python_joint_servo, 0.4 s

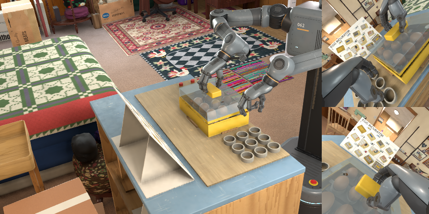R joints 64 71 -66 120 42 -79 89, 618 -196 935, 12 -2 -99, 94 -31 12, 43, tips 17 16 123, 26 75 124, 6 75 125, -14 43 57. L joints 99 56 -103 109 68 -38 55, 611 18 903, 0 0 -100, -84 55 0, 51, tips 17 -13 124, 27 -80 124, 6 -80 125, -13 -40 67. Torso joints 560. Base. Camera 1677 760 1704, -54 -67 -51, -74 66 -9
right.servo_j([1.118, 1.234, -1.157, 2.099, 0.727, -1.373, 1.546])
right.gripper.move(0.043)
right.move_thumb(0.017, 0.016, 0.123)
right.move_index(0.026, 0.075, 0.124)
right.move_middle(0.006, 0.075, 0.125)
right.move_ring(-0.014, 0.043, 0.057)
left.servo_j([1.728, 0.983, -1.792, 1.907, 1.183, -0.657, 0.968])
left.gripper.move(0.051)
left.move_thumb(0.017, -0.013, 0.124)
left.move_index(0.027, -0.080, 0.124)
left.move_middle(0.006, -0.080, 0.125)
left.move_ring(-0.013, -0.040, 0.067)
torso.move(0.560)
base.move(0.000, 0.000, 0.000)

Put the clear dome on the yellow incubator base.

right.servo_j([1.112, 1.216, -1.178, 2.111, 0.667, -1.398, 1.575])
right.gripper.move(0.027)
right.move_thumb(0.020, 0.043, 0.117)
right.move_index(0.025, 0.062, 0.122)
right.move_middle(0.006, 0.062, 0.121)
right.move_ring(-0.013, 0.043, 0.057)
left.servo_j([1.728, 0.984, -1.792, 1.909, 1.182, -0.657, 0.969])
left.gripper.move(0.050)
left.move_index(0.026, -0.080, 0.124)
